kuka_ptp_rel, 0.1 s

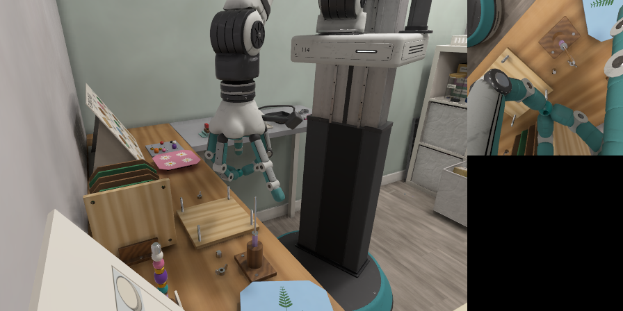R joints -10 52 87 -1 41 40, 648 105 187, 0 -1 -100, 87 -49 0, 11, tips 0 -13 132, 104 -34 137, 8 12 133, -8 11 133, -104 -34 137. Torso joints 864. Camera 1028 454 444, -67 -64 -38, -68 73 -2

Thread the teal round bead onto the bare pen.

PTP_REL {A1 -0.86, A2 1.05, A3 -1.65, A4 0.04, A5 0.61, A6 0.32}
GRIP(8.1)
SET_thumb({thumb_x 0.0, thumb_y -0.5, thumb_z 1.1})
